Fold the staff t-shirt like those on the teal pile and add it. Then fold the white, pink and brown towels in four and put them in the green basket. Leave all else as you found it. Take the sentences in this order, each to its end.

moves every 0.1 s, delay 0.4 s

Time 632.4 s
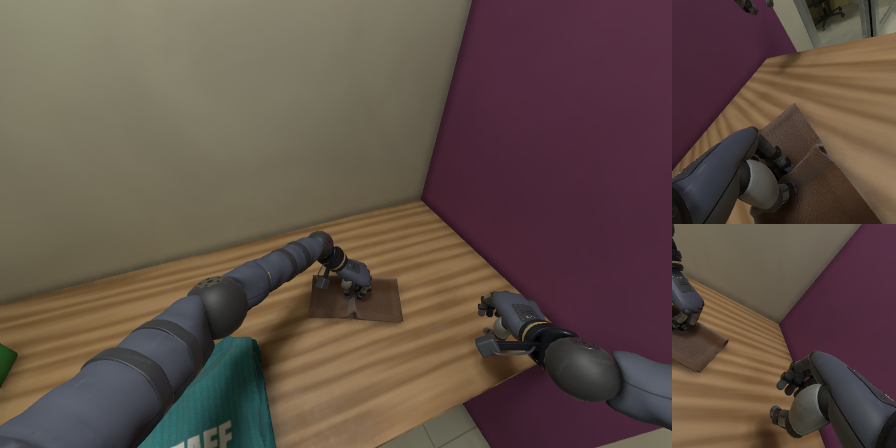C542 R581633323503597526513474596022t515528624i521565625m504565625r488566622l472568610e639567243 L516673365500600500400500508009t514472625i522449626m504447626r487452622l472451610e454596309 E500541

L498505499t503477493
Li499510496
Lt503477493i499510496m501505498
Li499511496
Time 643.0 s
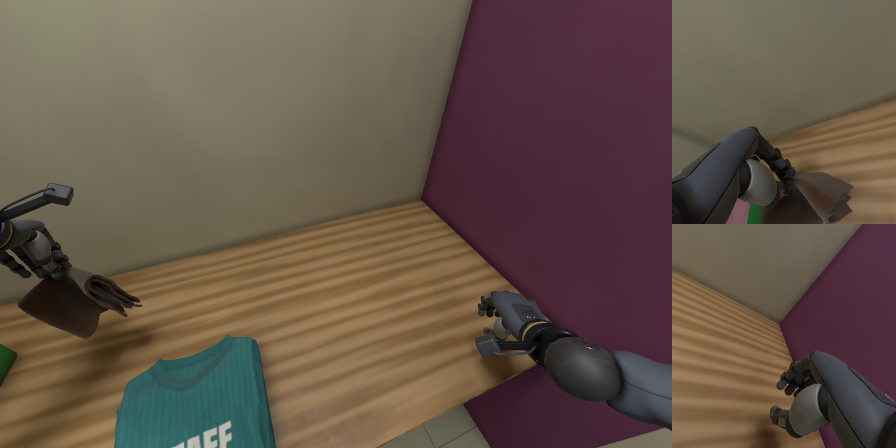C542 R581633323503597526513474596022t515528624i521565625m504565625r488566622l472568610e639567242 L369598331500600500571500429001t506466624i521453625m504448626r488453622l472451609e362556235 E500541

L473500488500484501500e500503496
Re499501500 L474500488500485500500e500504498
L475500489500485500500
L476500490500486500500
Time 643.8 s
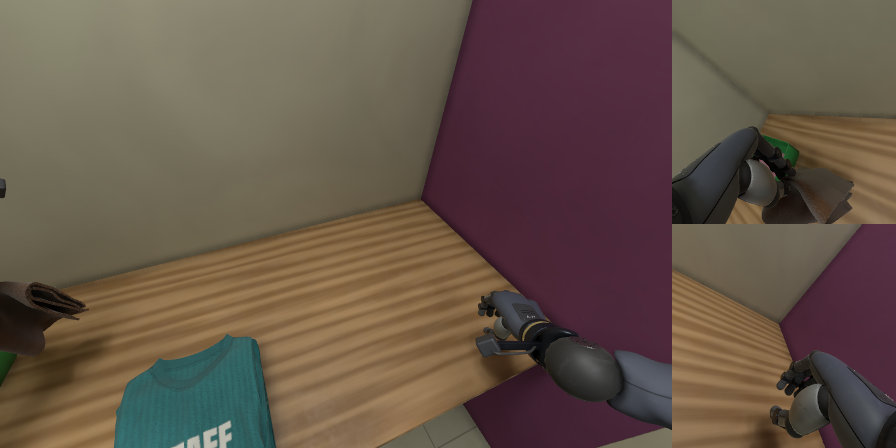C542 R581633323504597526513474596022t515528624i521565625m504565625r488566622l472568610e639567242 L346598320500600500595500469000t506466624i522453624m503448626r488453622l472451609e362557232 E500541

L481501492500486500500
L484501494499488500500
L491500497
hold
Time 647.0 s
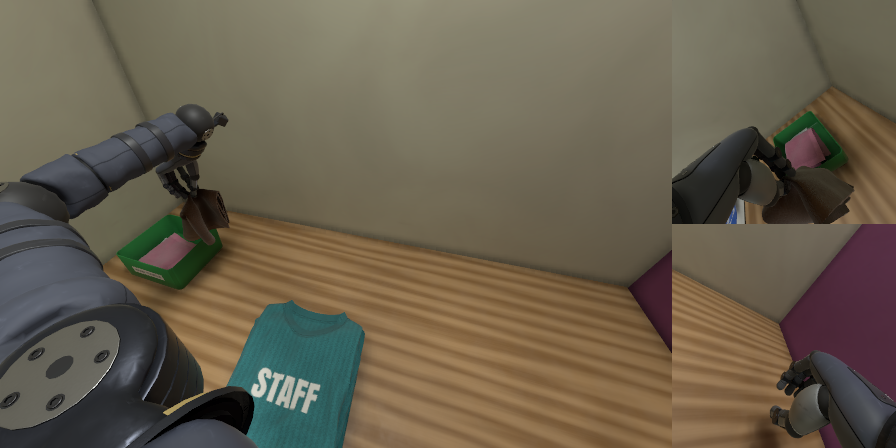C540 R623634237521597515578474557022t515528624i521565625m504565625r488566622l472568610e605568139 L431599416500600500589500455000t506465624i522454624m503447626r488453622l472451609e410557336 E546540

hold
hold
hold
hold
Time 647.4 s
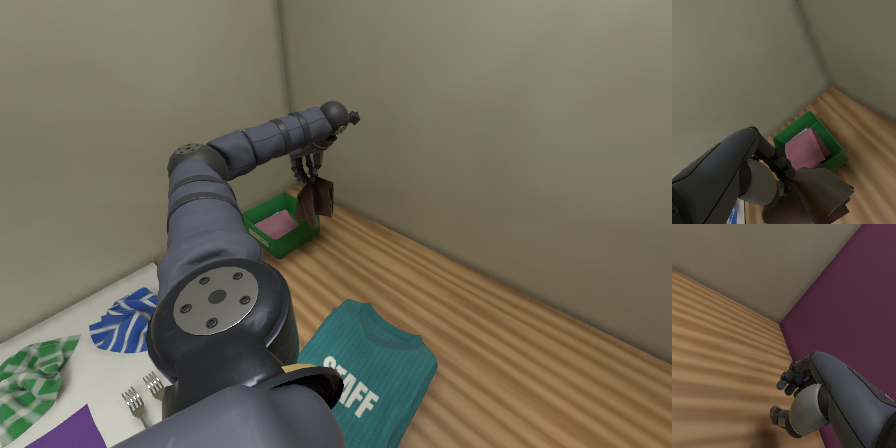C539 R620634203524597509591474533022t515528624i521565625m504565625r488566622l472568610e575568114 L485599428500600500573500432000t506465624i522454624m503447626r488453622l472451609e443557357 E562539

hold
R500501500
R500505500e500504500 L500505500e500505500
R500513500e500511500 L500512500e500512500
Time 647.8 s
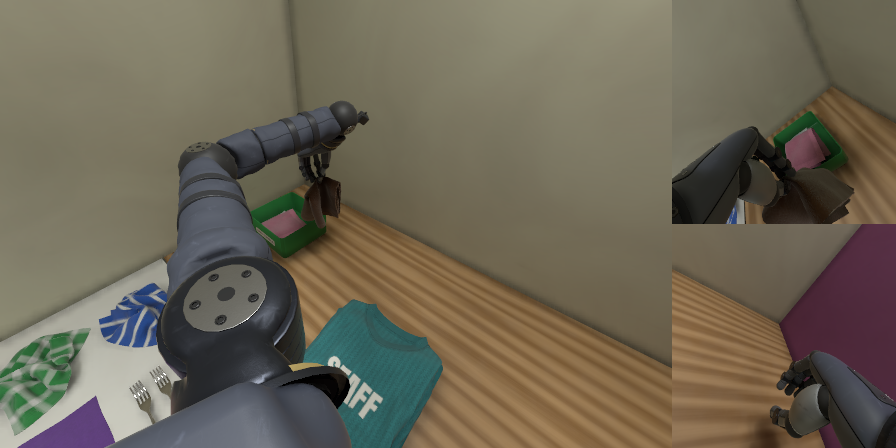C539 R620634201525597509591474532022t515528624i521565625m504565625r488566622l472568610e574568113 L489599428500600500572500431000t506465624i522454624m503447626r488453622l472451609e445557358 E563539

R500520500e500518500 L500520500e500518500
R500525500e500523500 L500525500e499520500
R500525500e500523500 L500525499e499521500
R500522500e500521500 L500522499e500521500
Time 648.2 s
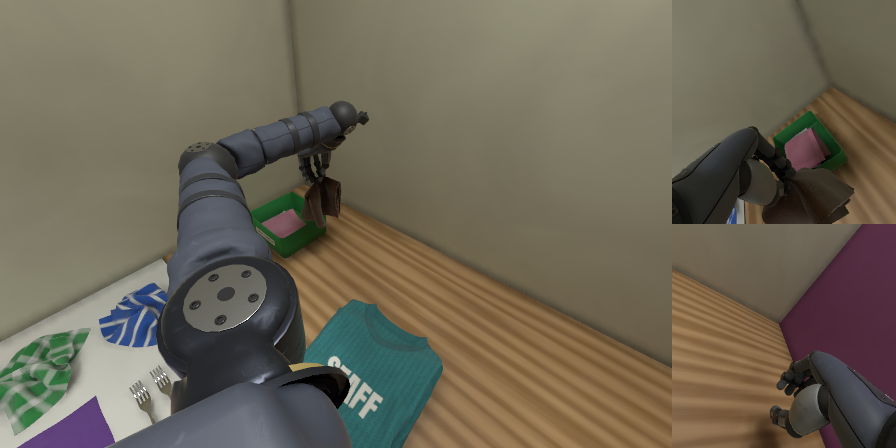C539 R620634201525597509591474532022t515528624i521565625m504565625r488566622l472568610e574569113 L489599428500600500572500431000t506465624i522454624m503447626r488453622l472451609e445558358 E563539

R500521499e500520500 L500521500e500521500
R500521499e500520500 L500520500e500521500
R500522500e500521500 L500521500e500521500
R500521500e500521500 L500521500e500521500
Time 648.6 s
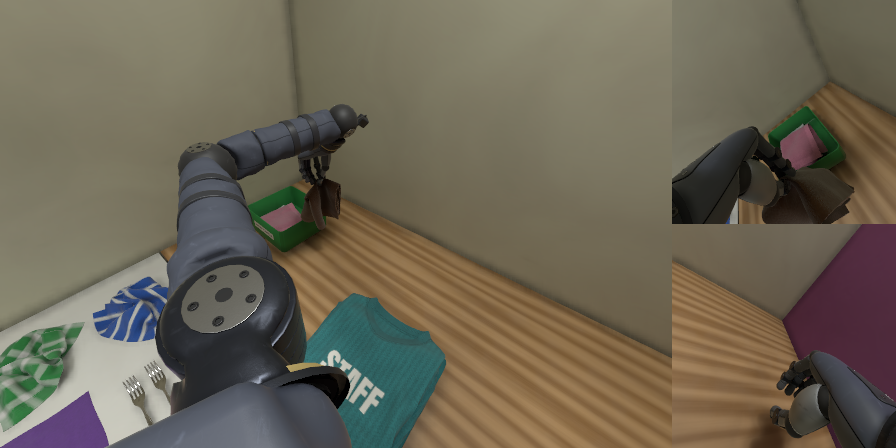C539 R619636201524597509591474532022t515528624i521565625m504565625r488566622l472568610e574570113 L489601428500600500572500431000t506465624i522454624m503447626r488453622l472451609e445558358 E563539

R500520500e500520500 L500520500e500521500
R500516500e500517499 L500516500e500520500
R500509500e499511499 L500509500e501515500
hold
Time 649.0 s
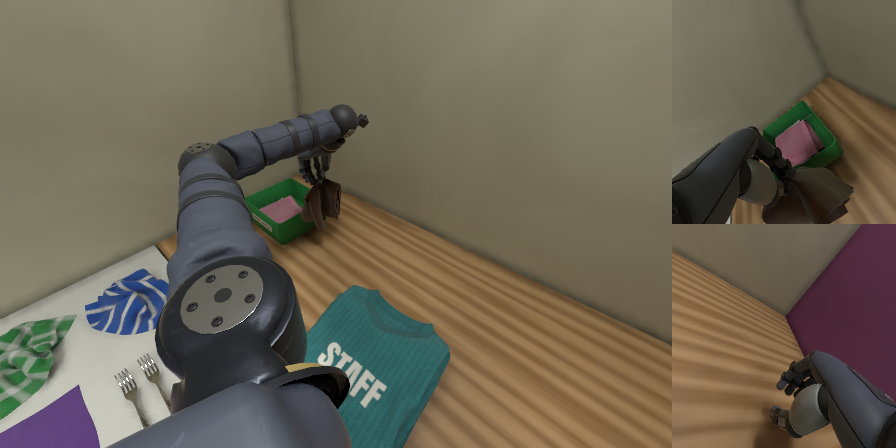C539 R620636201524597509591474532022t515528624i521565625m504565625r488566622l472568610e574570113 L488601428500600500572500431000t506465624i522454624m503447626r488453622l472451609e445559358 E563539

hold
hold
hold
hold
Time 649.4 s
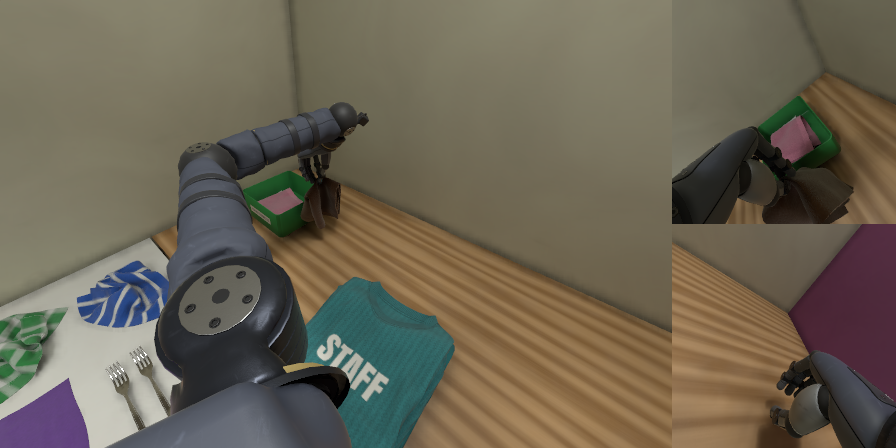C539 R620634201525597509591474532022t515528624i521565625m504565625r488566622l472568610e574568113 L489599428500600500572500431000t506465624i522454624m503447626r488453622l472451609e445557358 E563539

hold
hold
L500500500500501500500
L499496502501503501500
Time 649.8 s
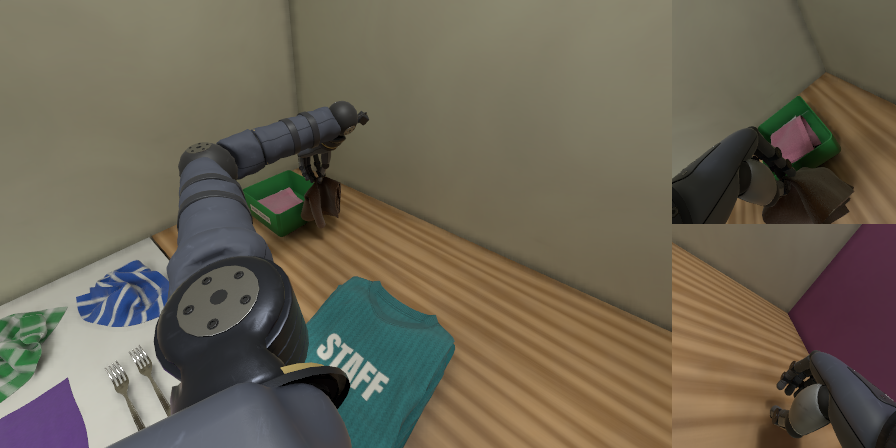C539 R620634201525597509591474532022t515528624i521565625m504565625r488566622l472568610e574568113 L489599428500600500572500431000t506465624i522454624m503447626r488453622l472451609e445557358 E563539

L498492505502506502500
L498489507503509502500
L498488508504511502500
L497487510504512503500
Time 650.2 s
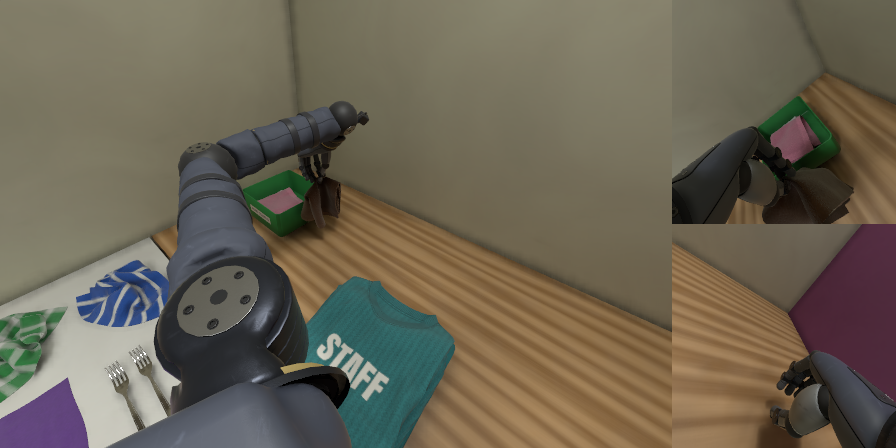C539 R620634201525597509591474532022t515528624i521565625m504565625r488566622l472568610e574568113 L488598429500600501571501429000t506465624i522454624m503447626r488453622l472451609e445557358 E563539

L496487512504513503500
L495487515505515503500
L495488516506516503500
L494491518507516503500
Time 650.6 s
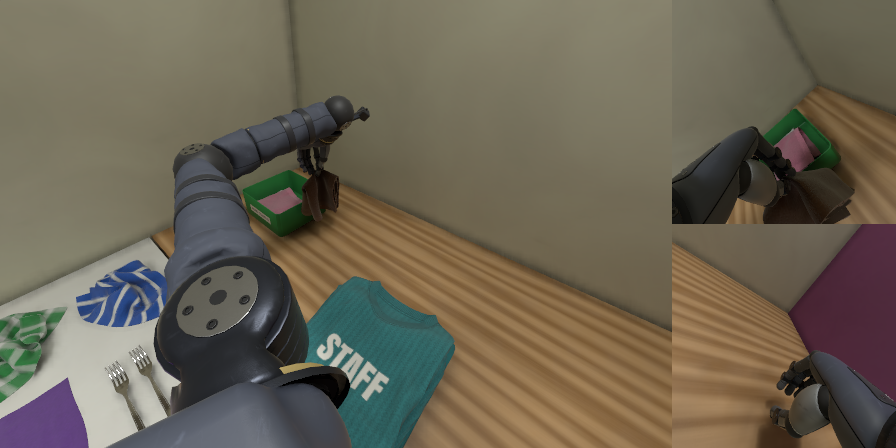C539 R620634201525597509591474532022t515528624i521565625m504565625r488566622l472568610e574568113 L487593433496600506559507419000t506465624i522453625m503447626r488453622l472451609e443557357 E563539

L493493520507516503500
L491495522508515502500
L491496524508515501500
L490497526508515501500
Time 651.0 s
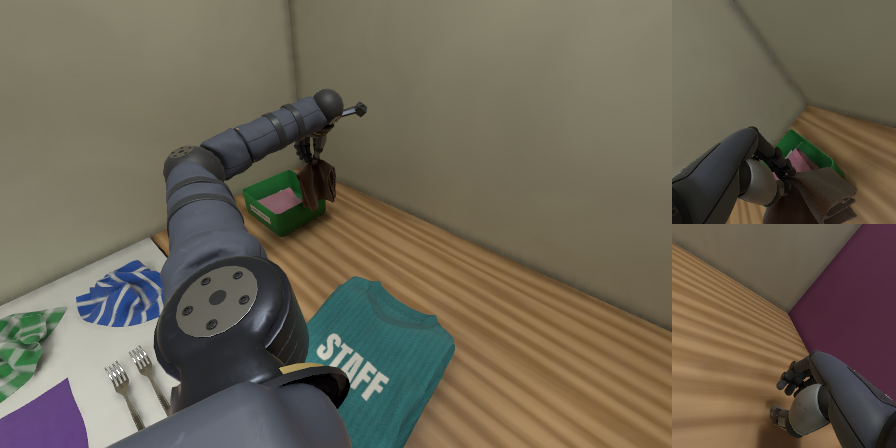C539 R620634201525597509591474532022t515528624i521565625m504565625r488566622l472568610e574568113 L485588440494599515538516409000t507465624i522452625m503447627r488453622l472451609e439558355 E563539

L490497528509514501500
L491498528509514501500
L492499528508514501500
L493500526508513500500
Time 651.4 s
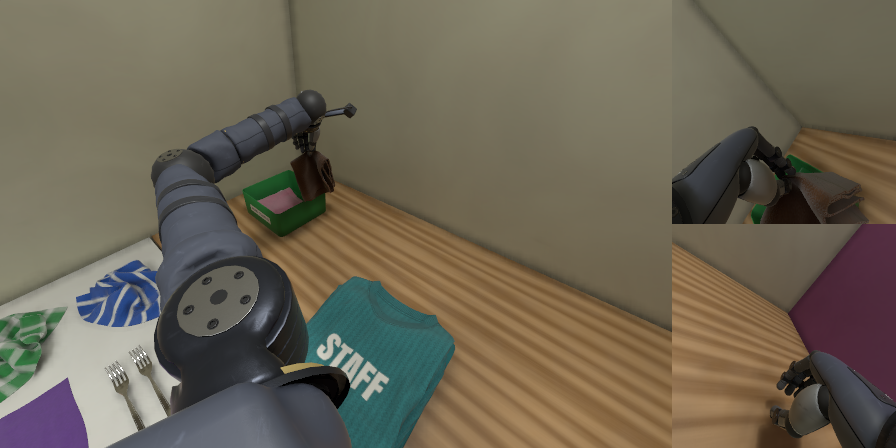C539 R620634201525597509591474532022t515528624i521565625m504565625r488566622l472568610e574568113 L481585451496596527516527405000t508465624i522451625m503447627r488453622l472451609e435558353 E563539

L496502525508512500500
L498505524507510499500
L500508522506509499500
R500501500 L501510521505508499500
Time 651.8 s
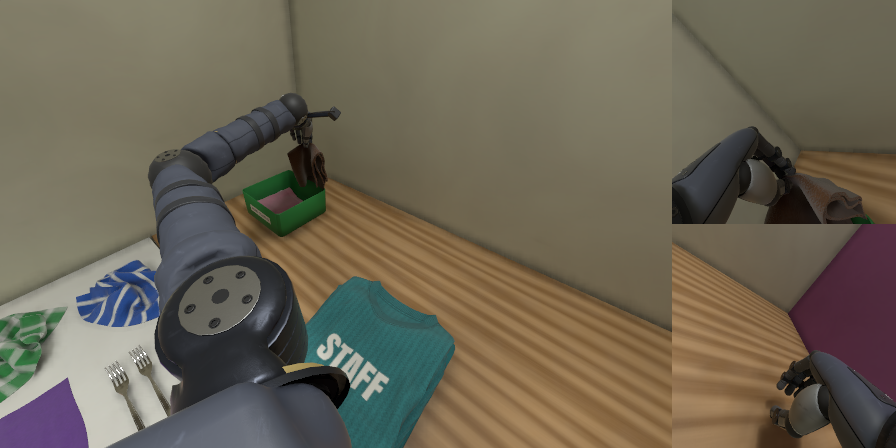C539 R620634201525597509591474532022t515528624i521565625m504565625r488566622l472568610e574568113 L478585463501592538497538408001t509464624i522451625m503447627r488453621l472451609e435558353 E563539

L502511519505507499500
L501511516505505499500
L500509513504504499500
L500504508502503500500
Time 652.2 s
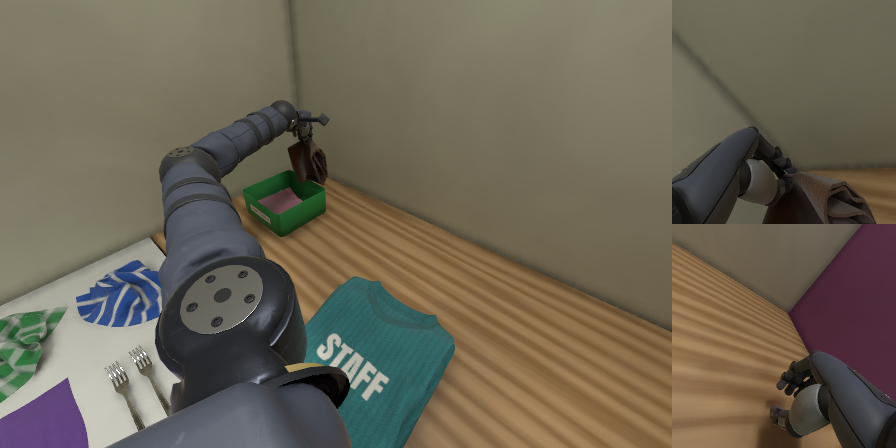C539 R620634201525597509591474532022t515528624i521565625m504565625r488566622l472568610e574568113 L478587473508589546484546413001t509464624i522451625m503447627r488453621l472451609e440558356 E563539

L500502503501501500500
hold
L500500499
hold
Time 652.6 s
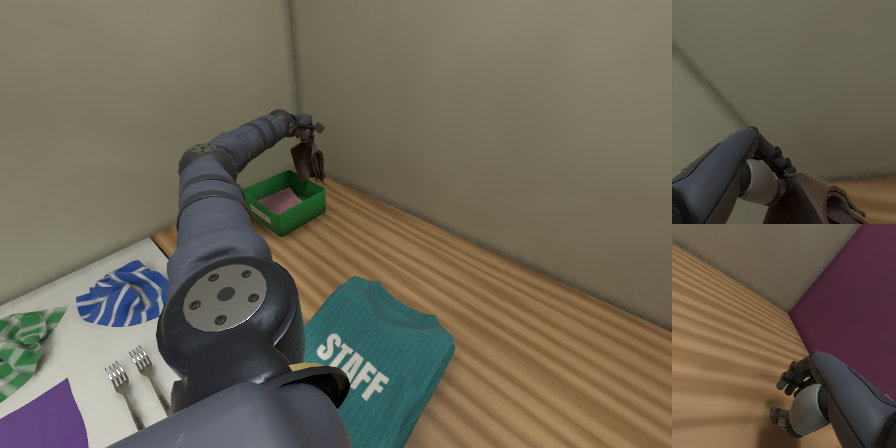C539 R619634201525597509591474532022t515528624i521565625m504565625r488566622l472568610e574568113 L478591479512586550479551417000t510464624i522451625m503447627r488453621l472451609e446558358 E563539

hold
hold
hold
hold
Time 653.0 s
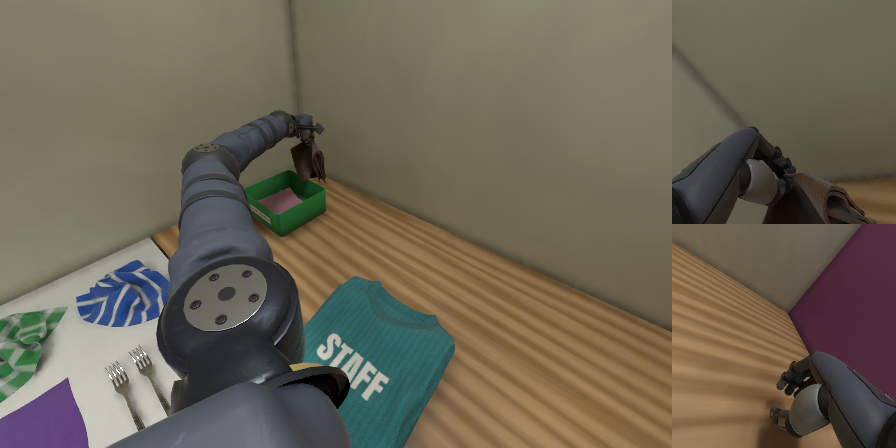C539 R619634201525597509591474532022t515528624i521565625m504565625r488566622l472568610e574568113 L478591479512586550479551417000t510464624i522451625m503447627r488453621l472451609e446558359 E563539

hold
hold
hold
hold
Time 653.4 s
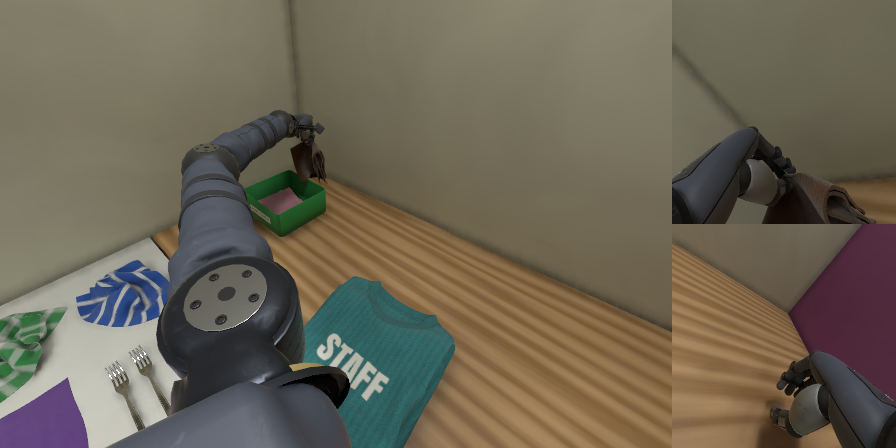C539 R619634201525597509591474532022t515528624i521565625m504565625r488566622l472568610e574568113 L478591479512586550479551417000t510464624i522451625m503447627r488453621l472451609e446558359 E563539

hold
hold
hold
hold
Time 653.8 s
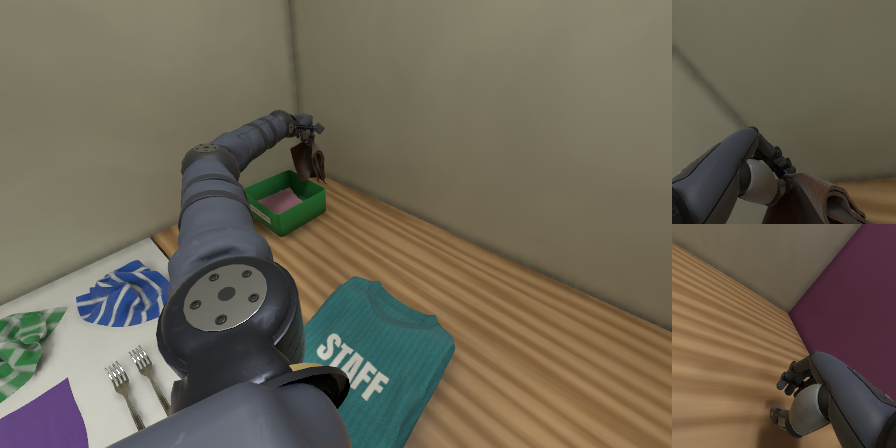C539 R619634201525597509591474532022t515528624i521565625m504565625r488566622l472568610e574568113 L478591479512586550479551417000t510464624i522451625m503447627r488453621l472451609e446558358 E563539

hold
hold
hold
L503499502
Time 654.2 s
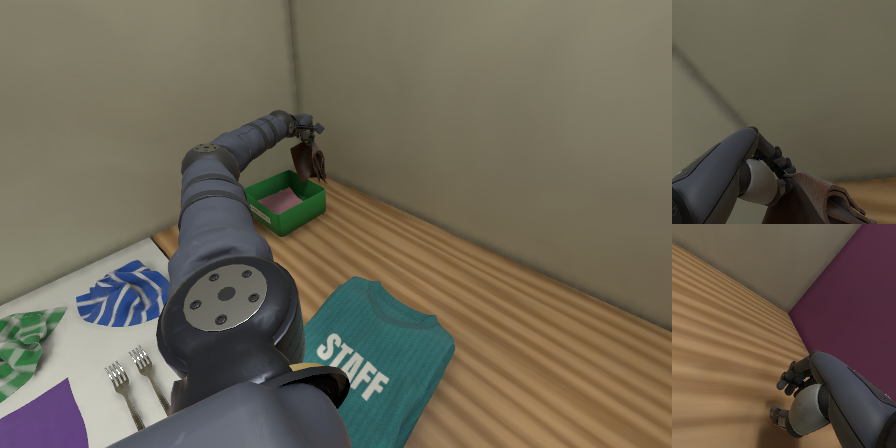C539 R619634201525597509591474532022t515528624i521565625m504565625r488566622l472568610e574568113 L478591479512586550479551417000t510464624i522451625m503447627r488453621l472451609e446558358 E563539

L506498504
L508498506501499500500
L510498507
L510499507502499500500
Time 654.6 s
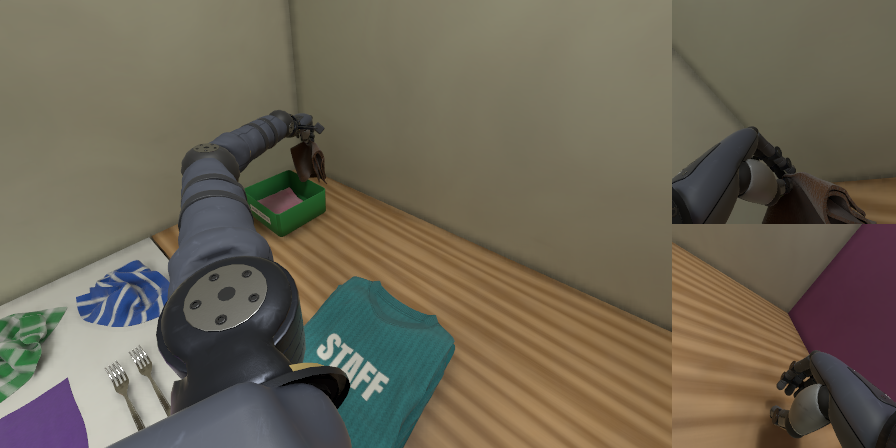C539 R620634201525597509591474532022t515528624i521565625m504565625r488566622l472568610e574568113 L479591480512586550479551417000t510464624i522451625m503447627r488453621l472451609e447558359 E563539

L510499506502499499500
L507499505
L505500504501498500500
L502502502
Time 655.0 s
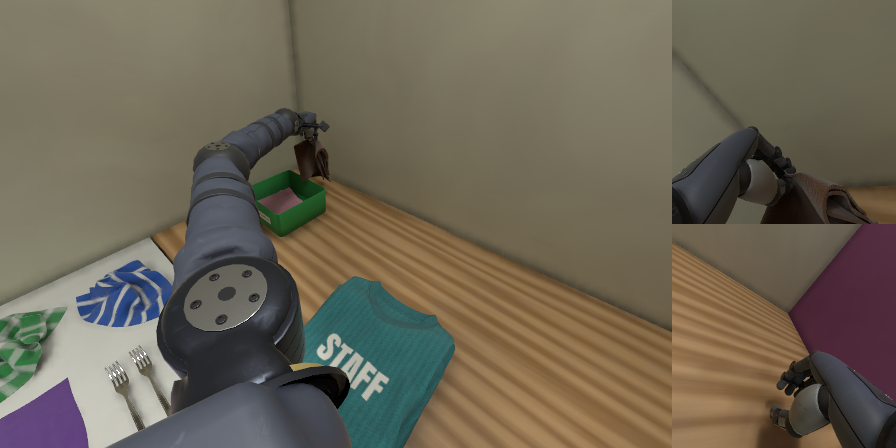C539 R619634201525597509591474532022t515528624i521565625m504565625r488566622l472568610e574568113 L483590482512585551480553417000t510464624i522451625m503447627r488453621l472451609e451558361 E563539

L501505501
L500509500
L499513500
L499514500
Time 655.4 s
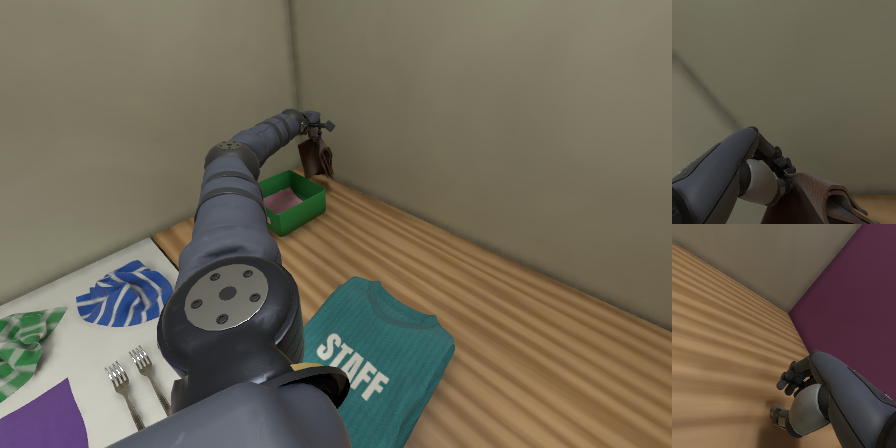C539 R619634201525597509591474532022t515528624i521565625m504565625r488566622l472568610e574568113 L485590484511584553482554418000t510464624i522451625m503447627r488453621l472451609e455558362 E563539

L500515500
L500513500
L499511500
L499506500
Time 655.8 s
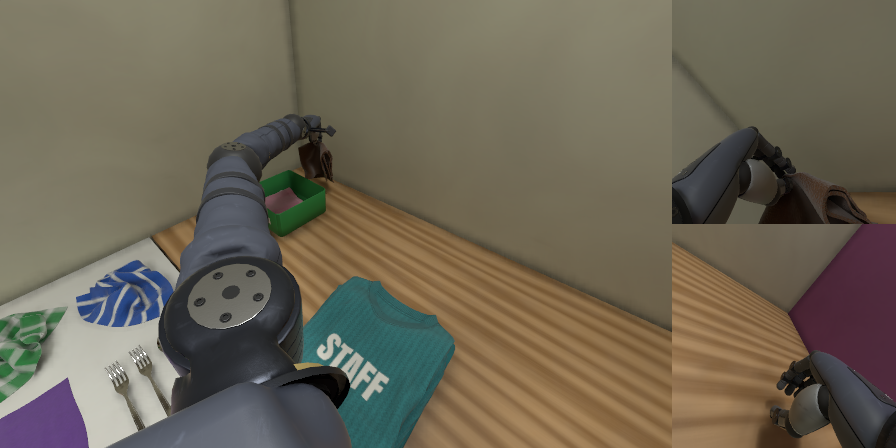C539 R619634201525597509591474532022t515528624i521565625m504565625r488566622l472568610e574568113 L485594484511584553482554418000t510464624i522451625m503447627r488453621l472451609e455559362 E563539

L500502500
hold
hold
hold
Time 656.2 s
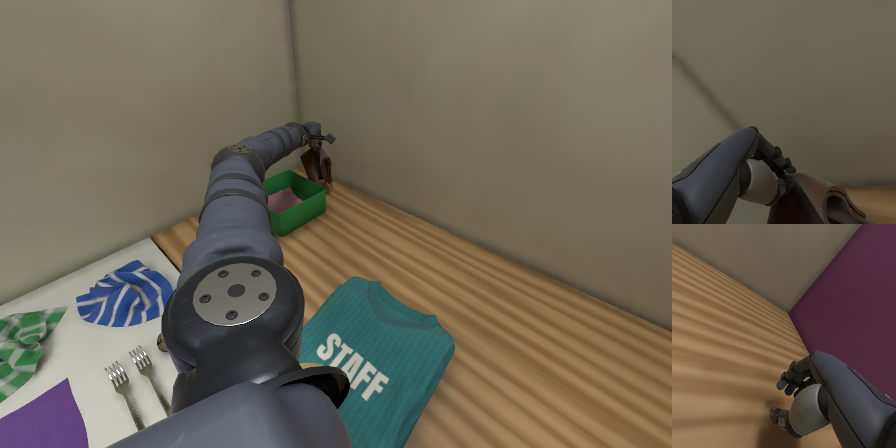C539 R619634201525597509591474532022t515528624i521565625m504565625r488566622l472568610e574568113 L485599484511584553482554418000t510464624i522451625m503447627r488453621l472451609e456560362 E563539

hold
hold
hold
hold
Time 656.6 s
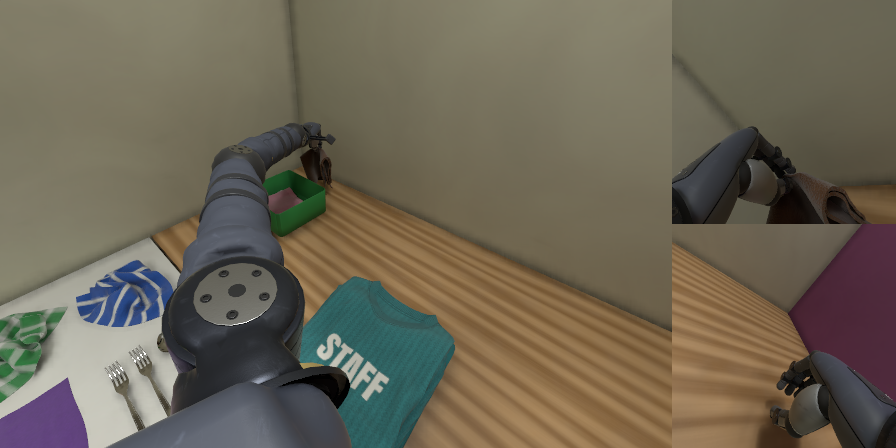C539 R619634201525597509591474532022t515528624i521565625m504565625r488566622l472568610e574568113 L485599484511584553482554418000t510464624i522451625m503447627r488453621l472451609e457560362 E563539

hold
hold
hold
hold
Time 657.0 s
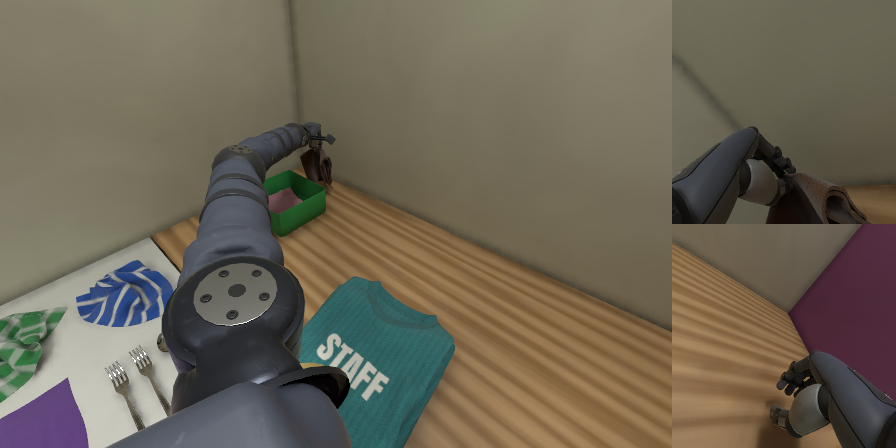C539 R619634201525597509591474532022t515528624i521565625m504565625r488566622l472568610e574568113 L485599484511584553482554418000t510464624i522451625m503447627r488453621l472451609e457560362 E563539

hold
hold
hold
hold
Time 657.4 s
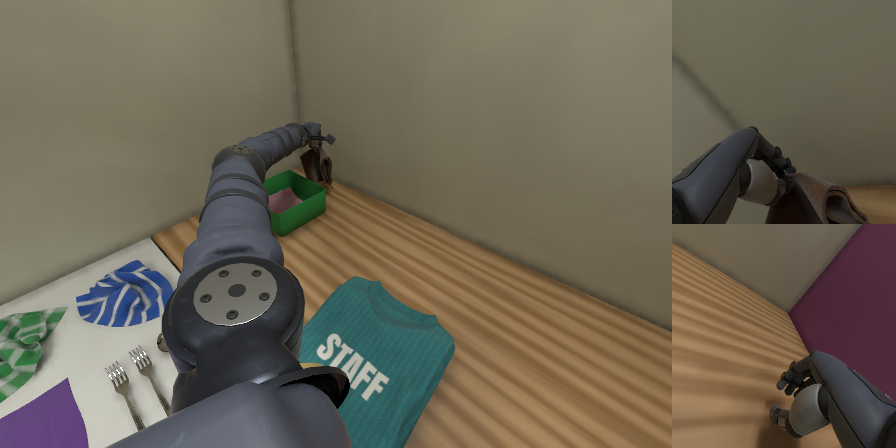C539 R619634201525597509591474532022t515528624i521565625m504565625r488566622l472568610e574568113 L485599484511584553482554418000t510464624i522451625m503447627r488453621l472451609e457560362 E563539

hold
hold
hold
hold
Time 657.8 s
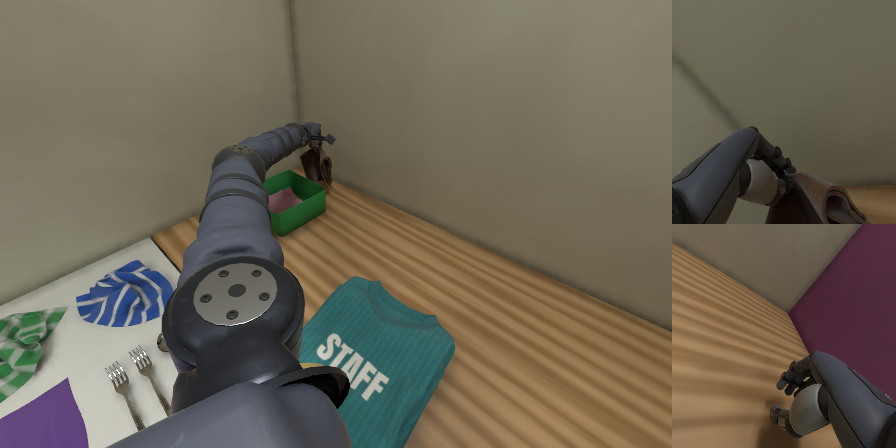C539 R619634201525597509591474532022t515528624i521565625m504565625r488566622l472568610e574568113 L485599484511584553482554418000t510464624i522451625m503447627r488453621l472451609e457560362 E563539

hold
hold
hold
hold
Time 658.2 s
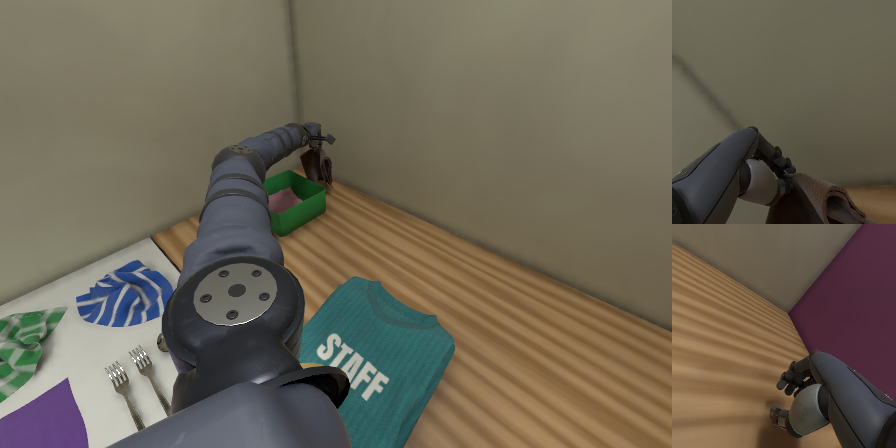C539 R619634201525597509591474532022t515528624i521565625m504565625r488566622l472568610e574568113 L485599484511584553482554418000t510464624i522451625m503447627r488453621l472451609e457560362 E563539

hold
hold
hold
hold
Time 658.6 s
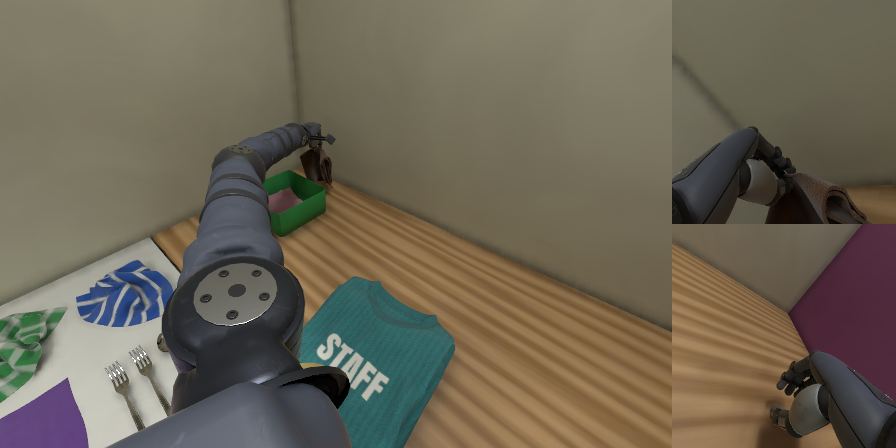C539 R619634201525597509591474532022t515528624i521565625m504565625r488566622l472568610e574568113 L485599484511584553482554418000t510464624i522451625m503447627r488453621l472451609e457560362 E563539

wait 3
L498501498500501500500
L495501496499502500500
L493502495498503500500
L493502494498503500500
L492502493498503500500
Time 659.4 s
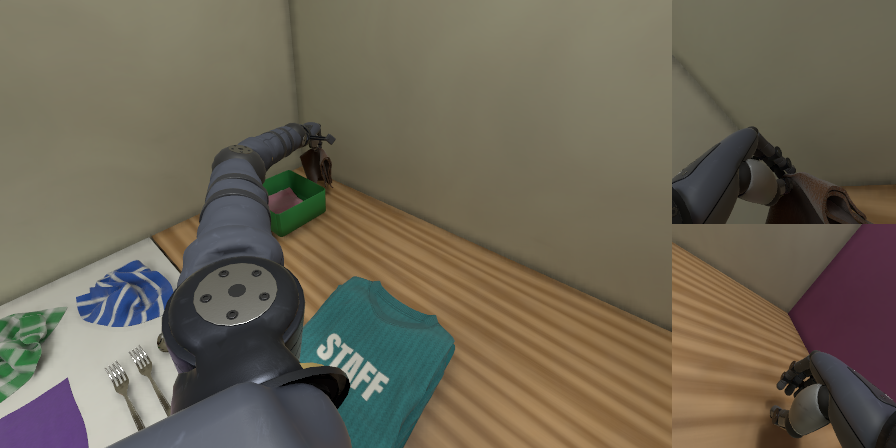C539 R619634201525597509591474532022t515528624i521565625m504565625r488566622l472568610e574568113 L485599484511584553482554418000t510464624i522451625m503447627r488453621l472451609e456560362 E563539

L491502493498503500500
L490502493498504501500
L491502492498505501500
L489503491497505501500
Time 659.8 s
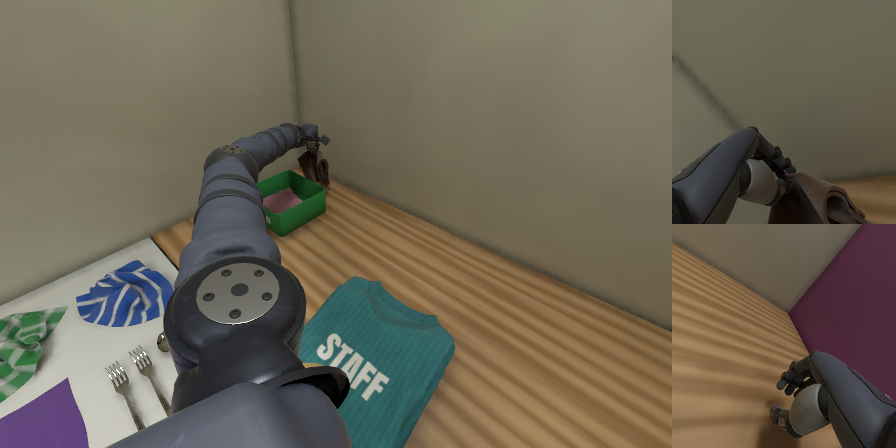C539 R620634201525597509591474532022t515528624i521565625m504565625r488566622l472568610e574568113 L482600482513585550479552417000t510464624i522451625m503447627r488453621l472451609e454560361 E563539

L489503490497505500500
L488503489497505500500
L488503489497505501500
L488503489497505501500
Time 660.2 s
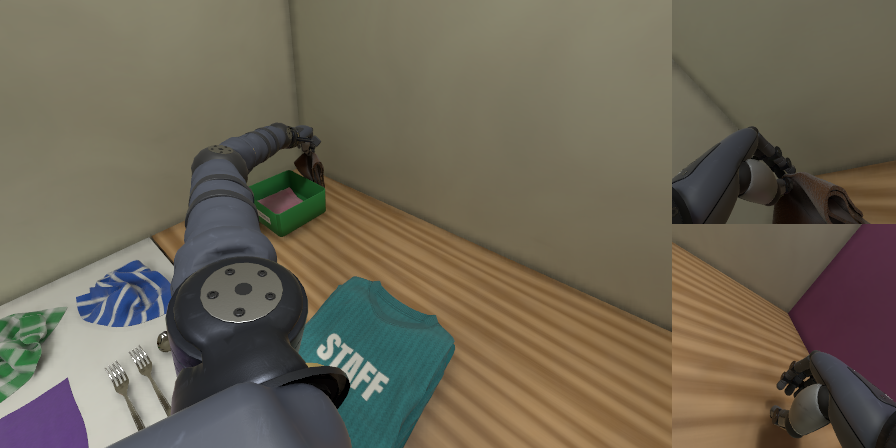C539 R619634201525597509591474532022t515528624i521565625m504565625r488566622l472568610e574568113 L477601478515588546472548417000t510464625i522450625m503447627r488453621l472451609e448559359 E563539

L488503489498505501500
L487503489498505501500
L488503488498506501500
L487503488497506501500
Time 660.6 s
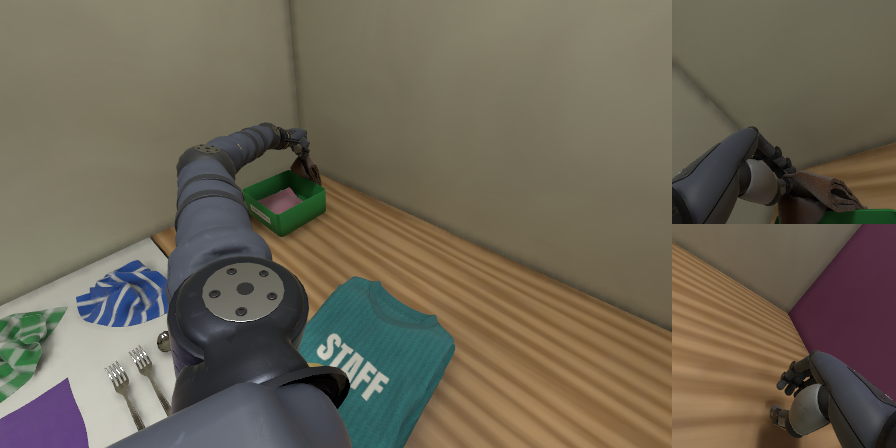C539 R620634201525597509591474532022t515528624i521565625m504565625r488566622l472568610e574568113 L472602474517590541466545417000t510464625i522450625m503447627r488453621l472451609e443558357 E563539

L488503488497506501500
L488503488498505501500e489502494
L488504488498505501500e489503494
L488504489498505501500e490504495
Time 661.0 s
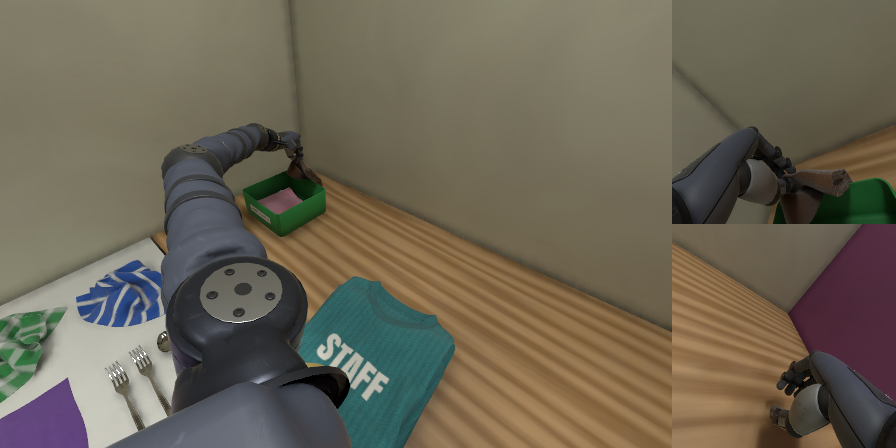C539 R619634201525597509591474532022t515528624i521565625m504565625r488566622l472568610e574568113 L468603469519591538459542419001t510464625i522450625m503447626r488453621l472451609e440557355 E563539

Re499500500 L489504489498504501500e491504494
L490505489498504501500e491504493
Re499501500 L491506489499504501500e491505493
L491506489499503501500e491506494
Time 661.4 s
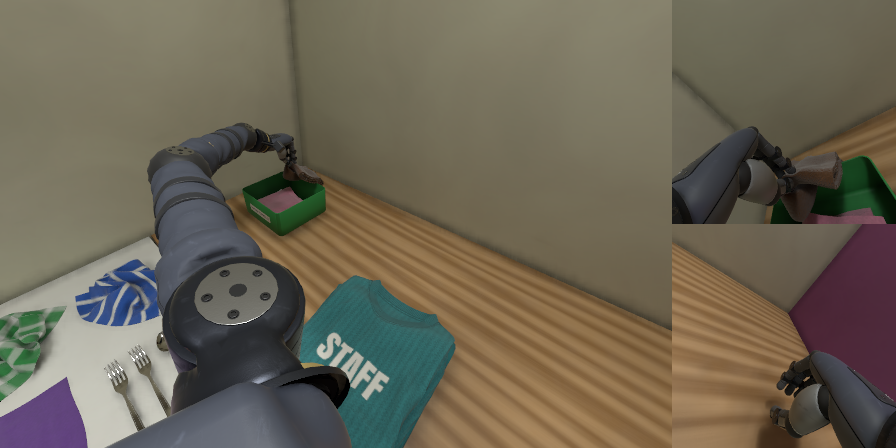C539 R619633201525597509591474532022t515528624i521565625m504565625r488566622l472568610e574567113 L462604463520592533451538421001t510464625i522450625m503447626r488453621l472451609e435557352 E563539

L492505490499503500500e492504493
L492506491e493505496
L493505493499502501500e495506496
L495504494499502501500
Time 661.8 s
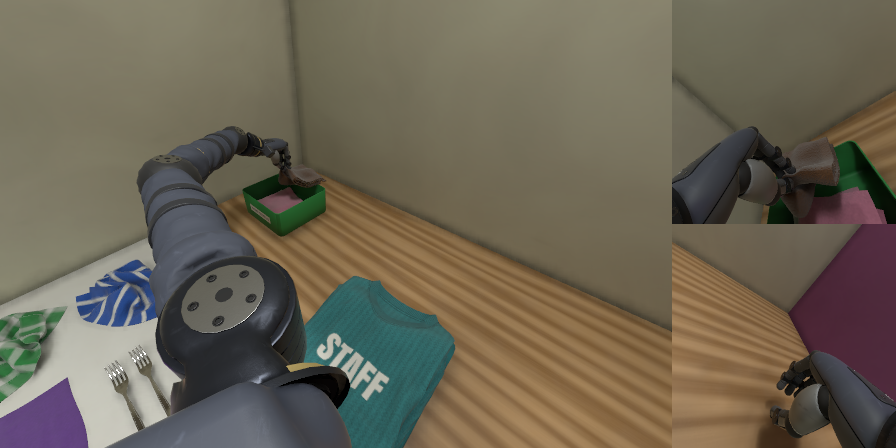C539 R619634201525597509591474532022t515528624i521565625m504565625r488566622l472568610e573569113 L458607459521593530447536423001t511464625i522450625m503448626r488453621l472451609e430560349 E563539

L495504494499502501500
L497502496
hold
hold
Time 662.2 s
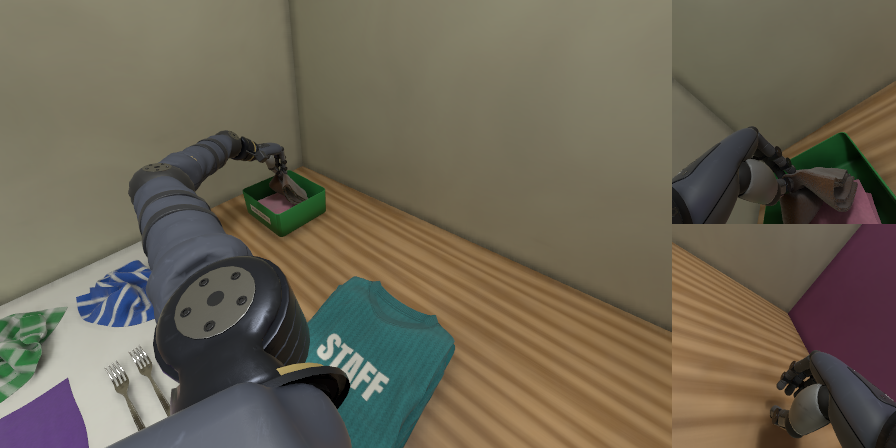C539 R619634201524597509591474532022t515528624i521565625m504565625r488566622l472568610e573568113 L455609455521594528444535425001t511464625i522450625m503448626r488453621l472451609e428562347 E563539

hold
hold
hold
hold
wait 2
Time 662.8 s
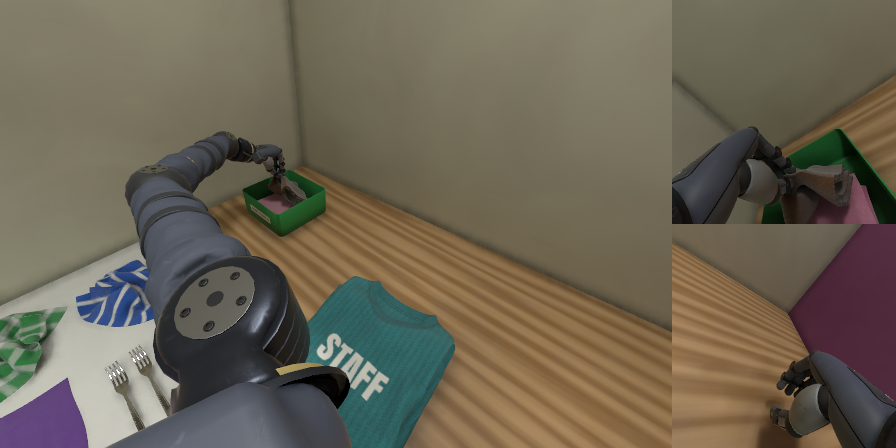C539 R619634201525597509591474532022t515528624i521565625m504565625r488566622l472568610e573568113 L454610454521594527443534425001t511465625i522450625m503448626r488453621l472451609e427562347 E563539

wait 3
L498502498
L497504497499500500500
L495505496
L495505496499501501500
L494507495499501502500
L495508495498501502500
L494509495
L495509495498500501500
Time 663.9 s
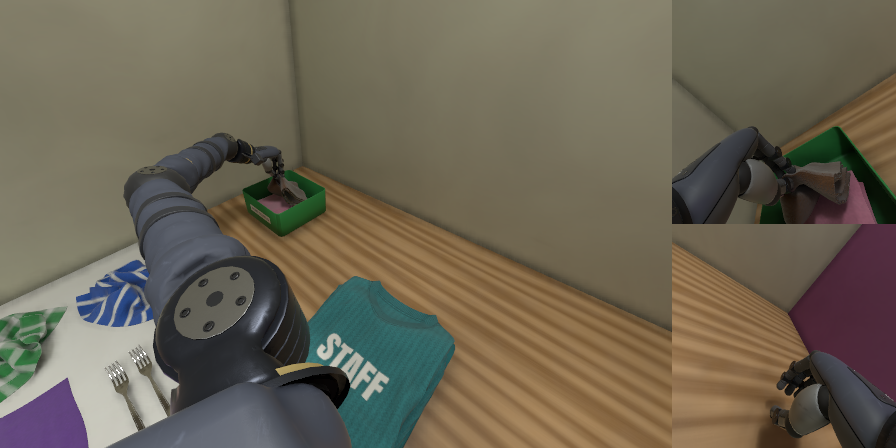C539 R619634201525597509591474532022t515528624i521565625m504565625r488566622l472568610e573568113 L453611453521594526443533425001t511465625i522450625m503448626r488453621l472451609e427563346 E563539

L494509495497500502500
L495510495497501502500
L495511495498501502500
L495511496498501502500e501506501
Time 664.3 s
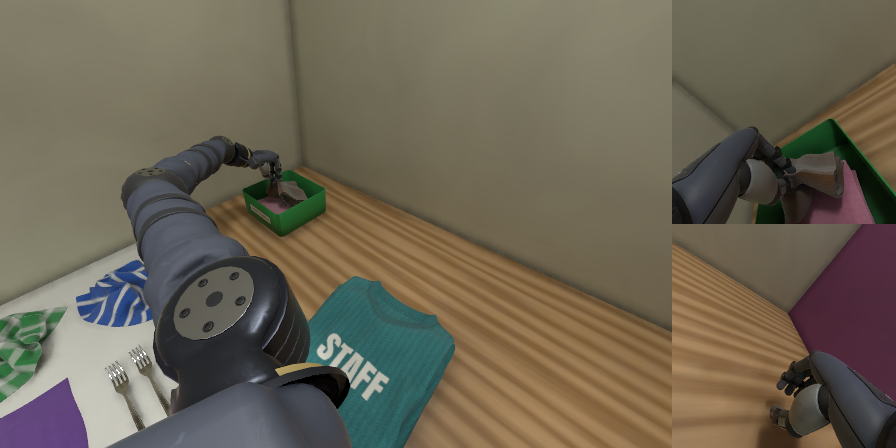C539 R619634201525597509591474532022t515528624i521565625m504565625r488566622l472568610e573568113 L450615451519595524441530425000t511465625i522450625m503448626r488453621l472451609e426563345 E563539

L496511496497501502500e502506501
L497511497
L497511497498500502500
L498510498498500502500
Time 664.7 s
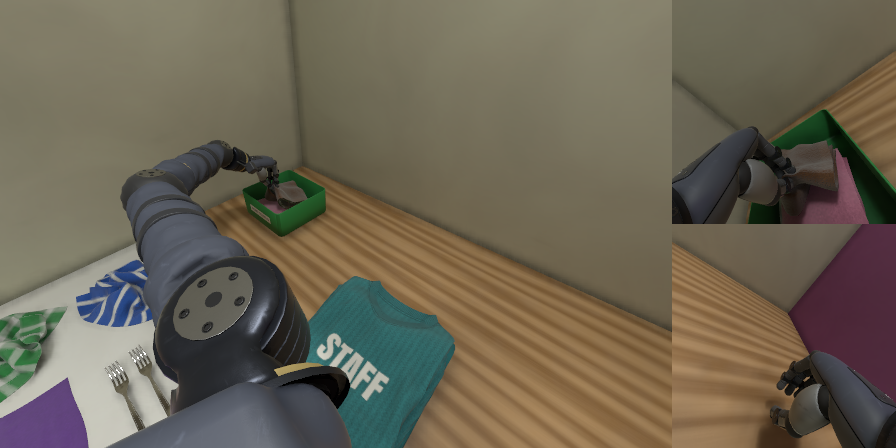C539 R619634201525597509591474532022t515528624i521565625m504565625r488566622l472568610e573568113 L448618449516596521440526424000t511465625i522450625m503448626r488453621l472451609e426564345 E563539

L499510498
L499509499499500501500
L498509499499500501500
L499507499499500501500
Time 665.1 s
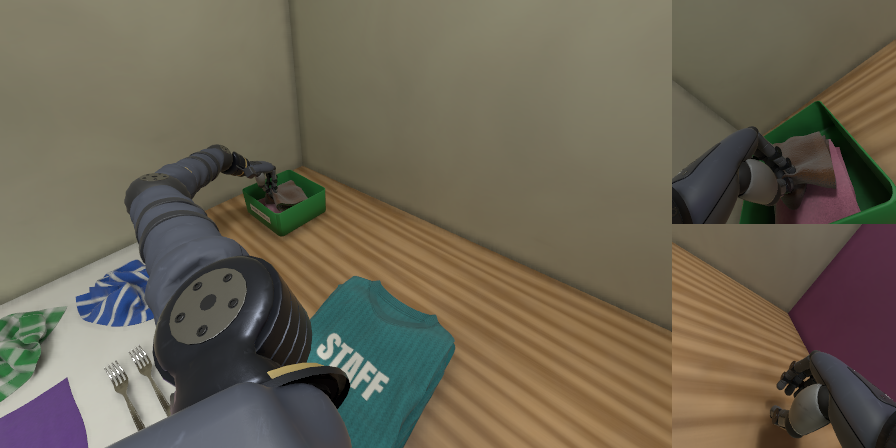C539 R619634201525597509591474532022t515528624i521565625m504565625r488566622l472568610e573568113 L446623447514597517439523424000t511465625i522450625m503448626r488453621l472451609e426565346 E563539

L500504499
hold
L500501500
hold
